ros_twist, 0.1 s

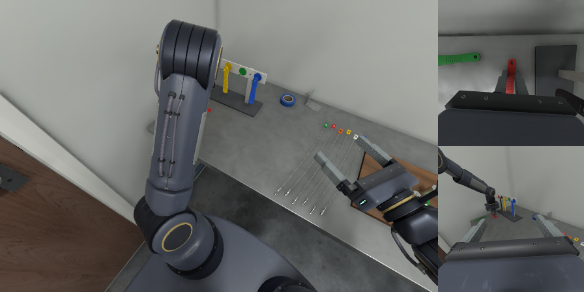R 376 -61 221, 56 83 -7, 83 -56 -5, 110. L 496 450 16, 4 32 -95, 99 -11 0, 16. Camera 32 39 579, 47 31 -82, 54 -84 0

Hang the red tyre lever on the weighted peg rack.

right_twist: {linear: {x: 0.000, y: 0.000, z: 0.000}, angular: {x: 0.00, y: 0.00, z: 0.00}}
right_gripper: {position: 0.110}
left_twist: {linear: {x: 0.004, y: 0.006, z: 0.038}, angular: {x: 0.18, y: -0.19, z: -0.17}}
left_gripper: {position: 0.000}
